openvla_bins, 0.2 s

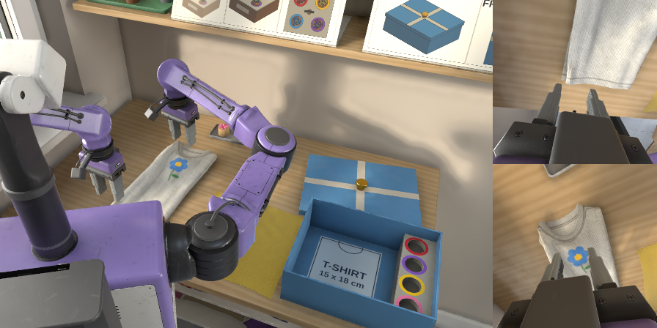R -178 -76 1257, 2 72 69, 83 38 -42, 44. L -341 70 1101, -1 77 64, 89 29 -34, 45. Base. Camera 841, 1 -77 -64

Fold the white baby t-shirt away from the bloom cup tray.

142 137 113 123 134 137 120 132 130 125 128 128 128 121 128 128 128
